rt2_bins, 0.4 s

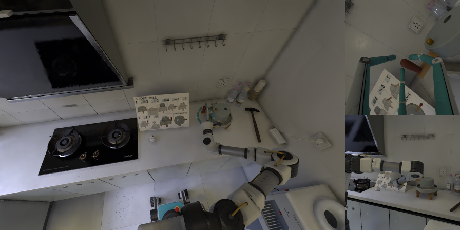R 664 -365 235, 97 -25 -6, -6 -1 -100, 43, tips 0 -28 199, 24 13 199, -25 14 199. Base. Camera 104 -23 1026, 56 -10 -82, -18 -98 0

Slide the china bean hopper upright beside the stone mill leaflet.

0 120 135 142 129 145 129 191 128 128 128 128 128 128 128 128 128 128 128 128
